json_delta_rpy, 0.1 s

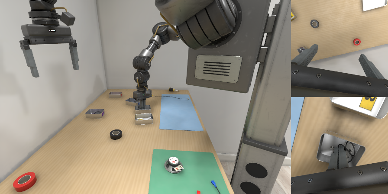R 482 -44 19, 0 1 -100, 33 94 1, 1. L 448 427 354, 0 0 -100, 0 100 0, 110. Base. Camera -38 641 433, 55 -75 -36, -81 -58 -3

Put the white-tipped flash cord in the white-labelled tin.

{"right": {"rotation": {"roll": 0.0, "pitch": 0.0, "yaw": -4.8}, "grip": 0.13}}
